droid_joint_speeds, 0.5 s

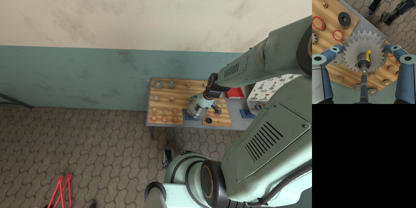R joints 7 13 133 2 26 -103, 327 -41 913, 0 0 -100, -8 100 0, 112, tips 0 -64 147, 56 32 147, -55 32 147. Torso joints 278. Base. Camera 36 212 1509, 46 2 -89, 4 -100 0

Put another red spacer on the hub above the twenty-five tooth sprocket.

[-0.11, -0.27, -0.04, -0.04, 0.30, 0.15, 0.41, 0.000, 0.028, 0.000, -0.030, -0.017, 0.000, 0.031, -0.018, 0.000, 0.000, 0.000, 0.000, 0.000]
